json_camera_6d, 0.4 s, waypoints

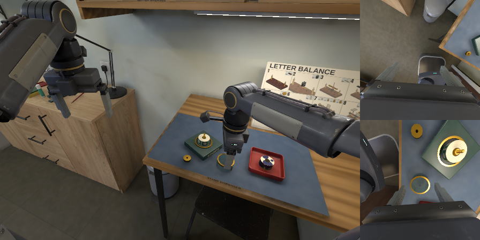R 158 119 558, 0 80 60, 16 -59 79, 76. L -260 -21 467, 0 80 60, 100 -2 2, 110. Base. Camera 498, 0 -80 -60
{"right": {"position": [0.158, 0.119, 0.558], "rotation": [-0.987, -0.096, 0.131, 0.162, -0.591, 0.790], "gripper": 0.076}, "left": {"position": [-0.260, -0.021, 0.467], "rotation": [-0.026, -0.596, 0.803, 1.000, -0.016, 0.021], "gripper": 0.110}, "base": [0.000, 0.000, 0.000]}

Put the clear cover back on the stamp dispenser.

{"right": {"position": [0.158, 0.144, 0.576], "rotation": [-0.987, -0.096, 0.132, 0.163, -0.591, 0.790], "gripper": 0.076}, "left": {"position": [-0.260, -0.021, 0.467], "rotation": [-0.026, -0.597, 0.802, 1.000, -0.015, 0.021], "gripper": 0.110}, "base": [0.000, 0.000, 0.000]}
